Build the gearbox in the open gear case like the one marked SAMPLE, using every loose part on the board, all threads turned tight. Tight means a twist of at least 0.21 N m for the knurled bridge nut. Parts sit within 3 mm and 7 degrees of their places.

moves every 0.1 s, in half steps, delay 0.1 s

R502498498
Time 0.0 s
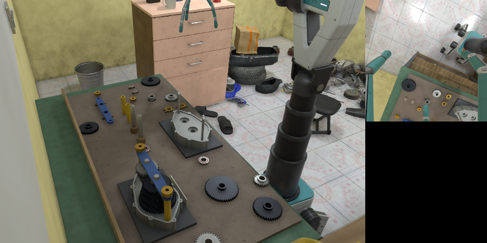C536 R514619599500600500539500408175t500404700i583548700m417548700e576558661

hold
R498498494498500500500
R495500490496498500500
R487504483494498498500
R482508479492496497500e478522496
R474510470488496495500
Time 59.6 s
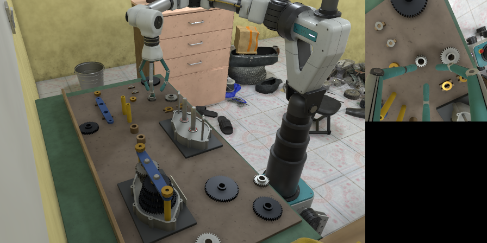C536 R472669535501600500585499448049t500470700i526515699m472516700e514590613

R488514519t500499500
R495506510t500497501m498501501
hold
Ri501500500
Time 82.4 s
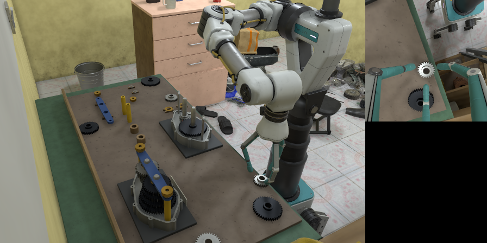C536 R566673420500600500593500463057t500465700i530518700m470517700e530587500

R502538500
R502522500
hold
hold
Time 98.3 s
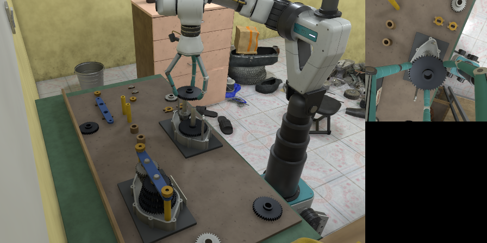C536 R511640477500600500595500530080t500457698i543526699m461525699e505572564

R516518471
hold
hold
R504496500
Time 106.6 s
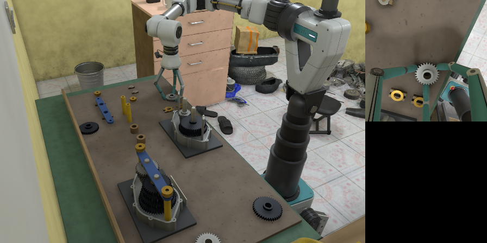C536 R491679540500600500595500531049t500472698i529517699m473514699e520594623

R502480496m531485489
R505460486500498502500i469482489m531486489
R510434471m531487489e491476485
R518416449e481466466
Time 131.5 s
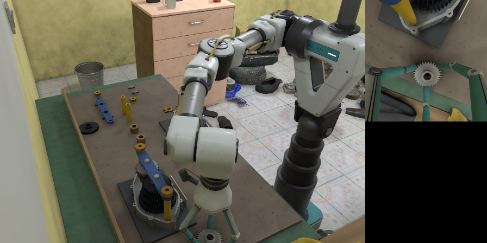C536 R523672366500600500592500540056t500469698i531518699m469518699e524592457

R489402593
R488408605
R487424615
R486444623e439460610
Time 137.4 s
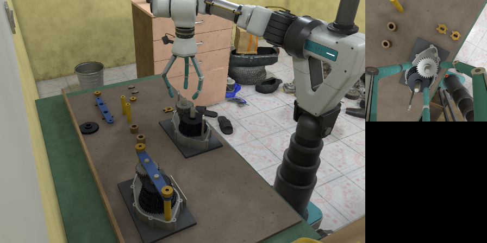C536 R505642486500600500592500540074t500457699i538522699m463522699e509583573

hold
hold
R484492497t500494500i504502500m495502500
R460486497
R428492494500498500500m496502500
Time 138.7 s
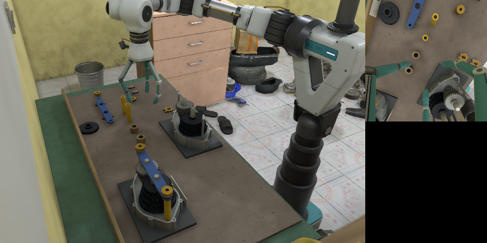C536 R465648484501600500590499543083t500451699i541524699m458524699e503585562

R374534492500496502500
R376534492500496502500
R376534492500496502500
R376534492500496504500
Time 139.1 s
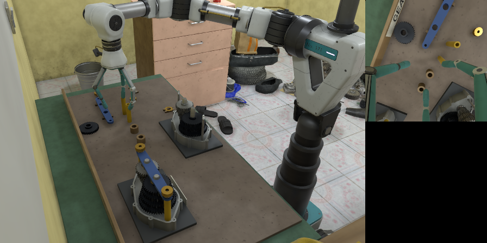C536 R443654483502600500589499545083t500451699i541524699m458524699e498587549

R376532492
R386532491500498504500
R402534492500498504500
R432544495
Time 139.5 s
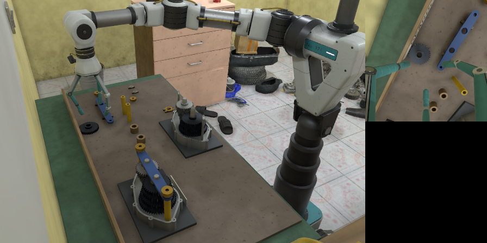C536 R422661481501600500588499547083t500451699i541524699m458524699e495591530

R460554497
R484552499
R496542500
R504522498
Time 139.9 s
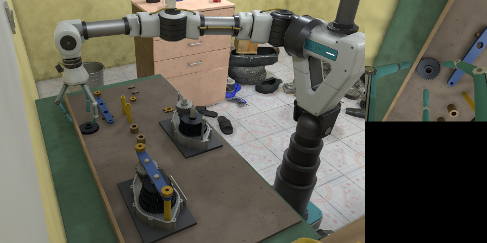C536 R414670481501600500588500547083t500451699i541524699m458524699e495596521

R506508498
hold
R506498500
hold
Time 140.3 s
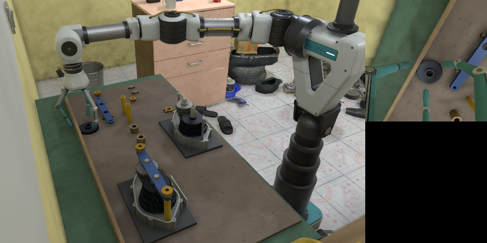C536 R414672481500600500588500547083t500451699i541524699m458524699e495596521

hold
hold
hold
R508494501
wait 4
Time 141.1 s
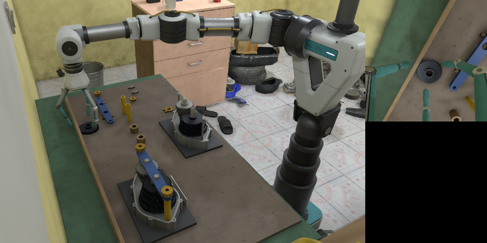C536 R414672481500600500588500547083t500451699i541524699m458524699e495596522

R508510499
R508522497
R508532497
R506534498
R506528498
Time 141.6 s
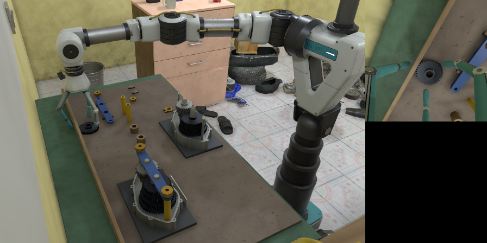C536 R414676480500600500588500547083t500451699i541524699m458524699e495599522

R506520500
hold
hold
hold
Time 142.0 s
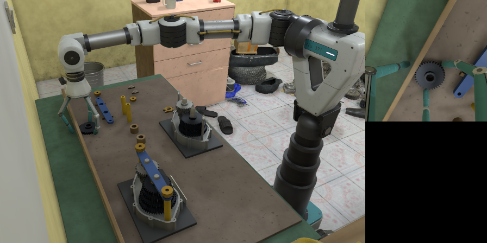C536 R414679480500600500588500547083t500451699i541524699m458524699e495600522

hold
Ri501501501
Rt500506500i495497500m505498500
Rt500511500i490495500m510495500
Rt500512500i490494500m511494500
Rt500501500i499500500m501500500
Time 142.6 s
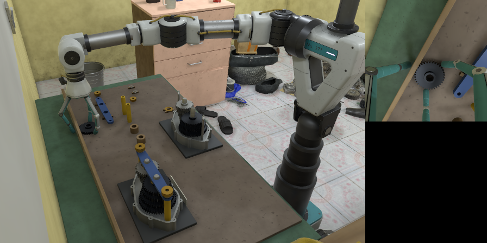C536 R415679481500600500588500547076t500458699i539522699m460523699e495600521

Rt500507499i490494499m510495499
Rt500514497i480489496m519489496
Rt500520496i473484494m527485494
hold
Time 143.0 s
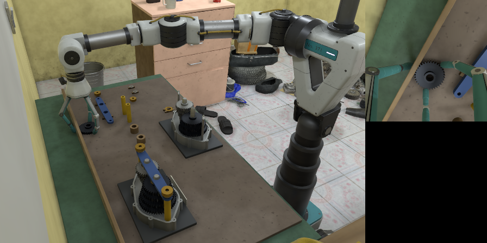C536 R414679481500600500588500547072t500459699i538522699m462521699e495600521

R502498498m524487495
R494498494i475485495
R489500491500500500500m524487495
R487498489
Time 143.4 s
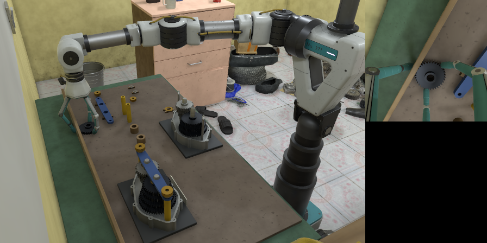C536 R414679480501600500588499547072t500463698i538525699m463524699e495601517

R487496489t500514497i476480494m524483494
R491494491
hold
Rt500510498i474483495m526480495
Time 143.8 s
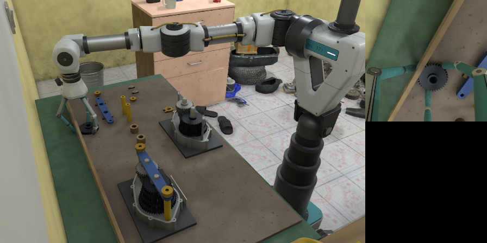C536 R412679479502600501588498547071t500469697i538526699m461528699e498602504

R498494496
Ri474483495e502508504
Rt500508499
Ri473482494m527478494
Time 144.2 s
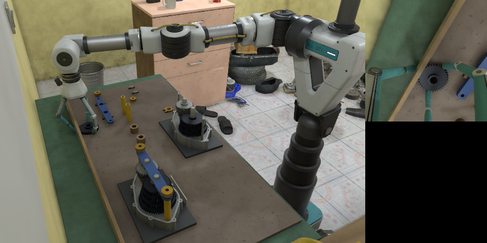C536 R412679479501600501588499547071t500470697i538527699m461529699e498603504

Ri473483494
hold
Rt500506499i480487497m520483497
Rt500502500i493495500m507494500
Rt500499500i501500500m499500500
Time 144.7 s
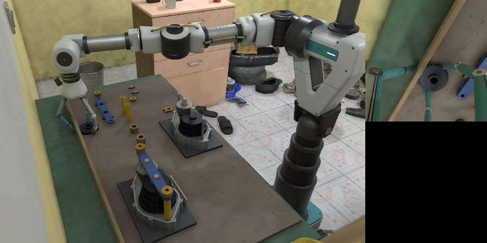C536 R412679479501600500588499547072t500470698i537529699m460530699e497603504

Rt500498500i501499500m499500500
Rt500497500i502499500m499499500
Rt500497500i501498500m499499500
Rt500492500i504499500m496500500
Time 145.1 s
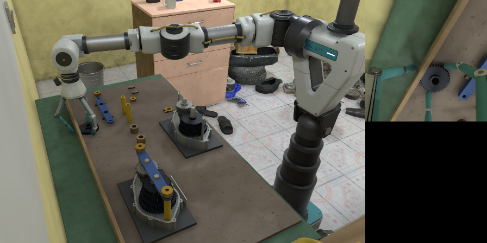C536 R411679479500600500588500547079t500467698i541531699m457532699e497603504

Rt500483501i509500500m491500500
Rt500484501i510499500m491499500
Rt500490501i506499500m495499500
Ri500499500m500498500
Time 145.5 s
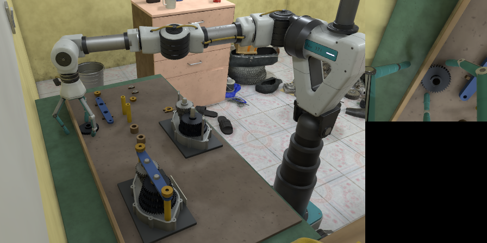C536 R410679478500600500588500547099t500450699i550529699m448531699e497603504

R510492501i497498500m502498500
R510490501t500499500i496498500m503497500e502508502
Ri496497500m504497500e500510504
R512494503i497498500m504498500e502508506
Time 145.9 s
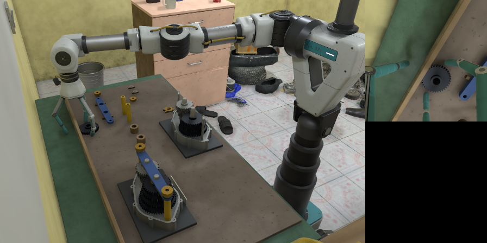C536 R410678478500600500588500547095t500449699i547527699m451528699e497603504

Rm504498500e502506502
hold
hold
hold
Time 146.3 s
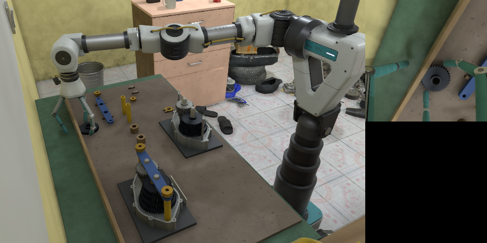C536 R410678478500600500588500547091t500449699i545526699m455526699e497603504

hold
R518500505
R521500508
R523500510
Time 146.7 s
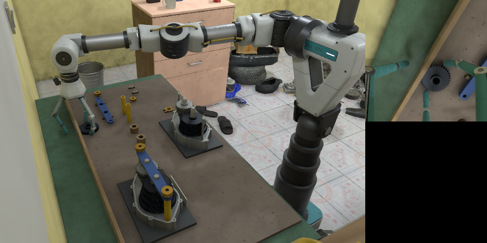C536 R411679479500600500588500547091t500449699i545526699m455526699e496601511

R523498510
R520498504500498500500
hold
hold
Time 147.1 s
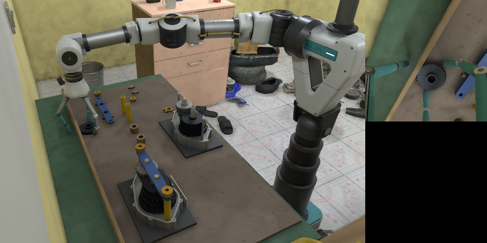C536 R413679480500600500588500548090t500449699i545526699m455526699e495598519

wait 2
Rt500506500i495497500m505497500
Rt500512500i490494500m510494500
Rt500512500i490494500m510494500
Rt500512500i490494500m500501500
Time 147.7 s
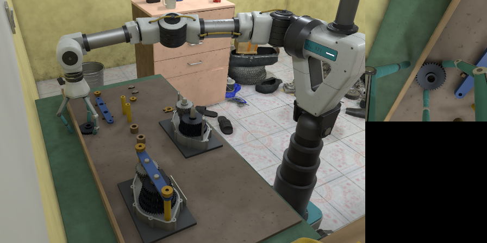C536 R414679480500600500588500548077t500457699i540523699m459523700e495598519

Rt500503500i494497499m506497499
Rt500516497i475486495m526486495
Rt500532490i455474484m548473484
Rt500545483i440466473m562465473
hold
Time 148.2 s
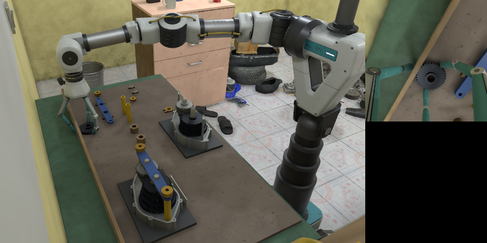C536 R414679480500600500588500548069t500464698i537521699m462522699e495598519

Rt500543485i442466474m559465474
Ri442465474
hold
R506488500
R506476500
R506450500
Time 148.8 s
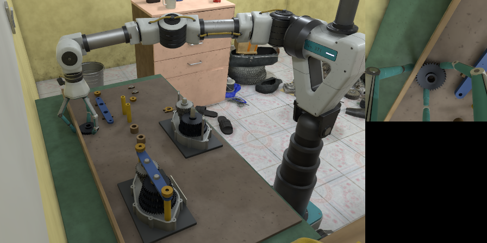C536 R414679480501600500588499548068t500464698i536522699m462522699e495598518

R506418500i443465474
R512394499
R524400500500498502500i444468475m559469475
R552426502502490500500t500493504i525518512m477517511
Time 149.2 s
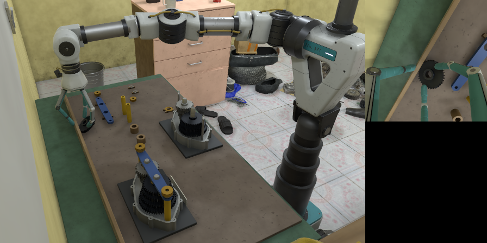C536 R413667479501600500588499548002t500489691i503496687m496496687e495590520

R570444499500480502500m477519512
R562470497500482500500
R540486497t500494502
hold
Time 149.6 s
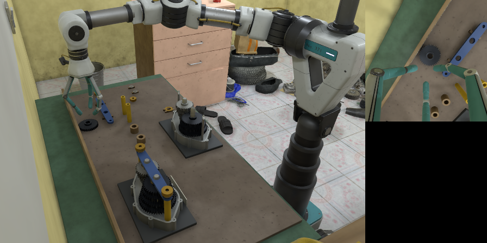C536 R423659480499600500583500555048t500469699i526515699m474515699e496584533

hold
hold
hold
hold
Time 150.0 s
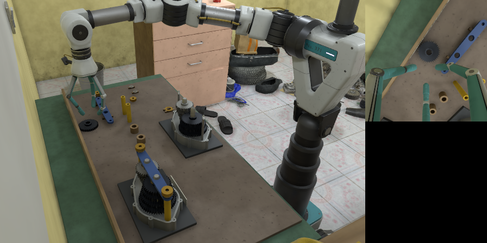C536 R423659479500600500583500556050t500468700i527515699m473515699e496584533

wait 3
Ri500501500
R502498502500494502500t500494499i505504500m494503500
R498500506500486502500t500489499i510506500m490506500
R495502510500474500500t500486500i513507500m487508500
R491506511500466500500
